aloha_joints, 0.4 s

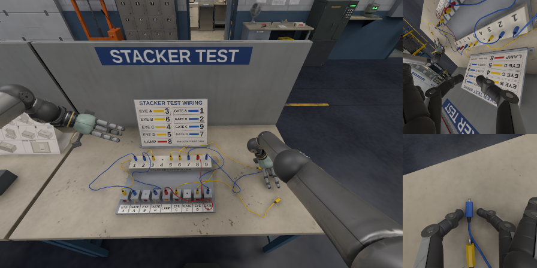R joints 59 8 -58 6 -51 -65 -99, 611 -405 17, -13 -61 -78, -97 25 -3, 24, tips 0 -21 145, 23 103 129, 0 21 146, -23 103 129. L joints 78 64 -78 69 -69 40 -22, 614 366 315, 22 -73 -65, 61 62 -49, 23, tips 0 21 145, 23 -102 129, 0 -19 147, -23 -99 133. Torso joints 921. Base. Head 0 45. Camera 136 3 790, 70 0 -71, 0 -100 0
[1.368, 1.108, -1.357, 1.198, -1.201, 0.693, -0.383, 0.18, 0.000, 0.021, 0.145, 0.023, -0.102, 0.129, 0.000, -0.019, 0.147, -0.023, -0.099, 0.133, 1.034, 0.137, -1.014, 0.111, -0.887, -1.127, -1.732, 0.19, 0.000, -0.021, 0.145, 0.023, 0.103, 0.129, 0.000, 0.021, 0.146, -0.023, 0.103, 0.129, 0.921, 0.000, 0.000, 0.000, 0.000, 0.786]

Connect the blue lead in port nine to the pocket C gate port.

[1.370, 1.102, -1.359, 1.191, -1.203, 0.693, -0.383, 0.18, 0.000, 0.021, 0.145, 0.023, -0.102, 0.129, 0.000, -0.020, 0.147, -0.023, -0.102, 0.129, 1.021, 0.141, -0.997, 0.119, -0.855, -1.128, -1.761, 0.14, 0.000, -0.016, 0.145, 0.023, 0.103, 0.129, 0.000, 0.016, 0.147, -0.023, 0.102, 0.129, 0.921, 0.000, 0.000, 0.000, 0.000, 0.787]
